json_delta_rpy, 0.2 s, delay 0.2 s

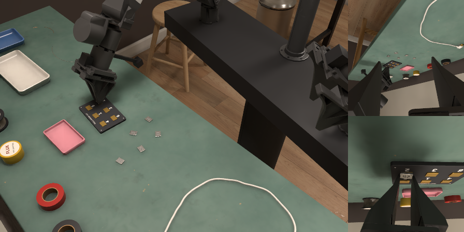R 540 -149 21, 59 15 -79, -13 99 9, 17. L 247 300 201, 44 -39 -81, 62 78 -4, 75. Camera 722 545 667, -36 -59 -72, -85 53 -1

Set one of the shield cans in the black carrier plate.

{"right": {"position": {"x": 1.4, "y": 1.1, "z": -0.5}, "rotation": {"roll": -3.1, "pitch": 2.3, "yaw": -0.2}, "grip": 0.20}}
